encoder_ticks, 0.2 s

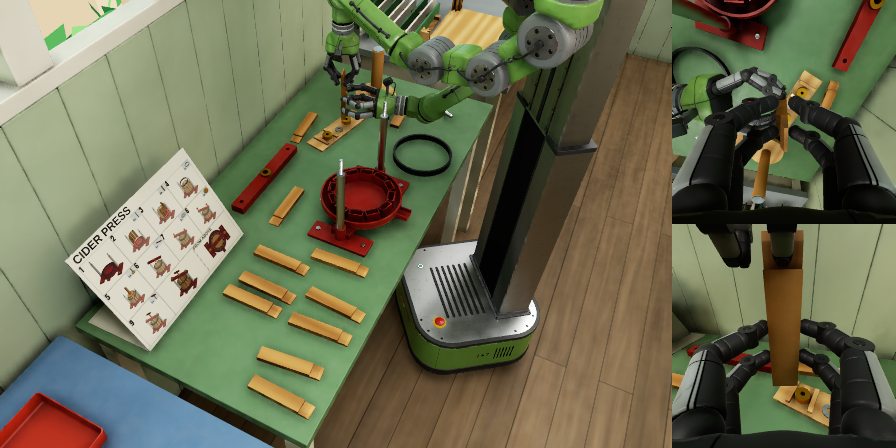R joints -9 -48 23 90 41 43 32, 415 -270 196, 94 -34 -1, -34 -94 1, 27, tips 18 -21 146, 18 22 146, -18 22 146, -18 -21 146. L joints -52 40 21 49 124 143 -24, 430 -257 283, 0 0 -100, 94 -34 0, 9, tips 18 11 147, 18 -13 146, -18 -13 146, -18 13 146. Torso joints 795. Base. Camera 689 1178 1228, -11 -67 -73, -99 16 0
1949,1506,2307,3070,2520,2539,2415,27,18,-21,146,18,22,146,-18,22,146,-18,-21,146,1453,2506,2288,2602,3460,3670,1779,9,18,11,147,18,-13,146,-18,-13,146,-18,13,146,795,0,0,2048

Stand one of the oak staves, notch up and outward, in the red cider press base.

1949,1506,2307,3070,2520,2539,2415,12,18,-12,143,18,9,142,-18,9,142,-18,-10,142,1453,2506,2288,2602,3461,3670,1779,1,18,6,147,18,-9,146,-18,-9,146,-18,8,146,795,0,0,2048
